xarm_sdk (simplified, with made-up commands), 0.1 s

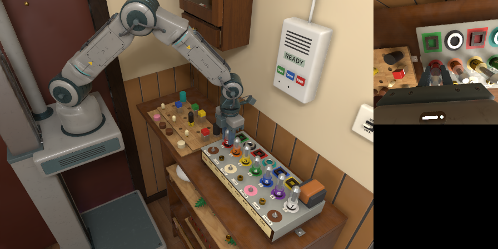R 517 -308 91, 0 0 -100, 1 -100 0, 25. Base. Camera 39 -954 776, 34 71 -61, 88 -46 -5
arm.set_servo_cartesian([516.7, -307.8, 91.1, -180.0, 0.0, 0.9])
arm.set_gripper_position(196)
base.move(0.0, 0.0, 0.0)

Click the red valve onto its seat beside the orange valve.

arm.set_servo_cartesian([516.6, -307.7, 76.1, -180.0, 0.0, 0.8])
arm.set_gripper_position(3)
base.move(0.1, 0.0, 0.0)
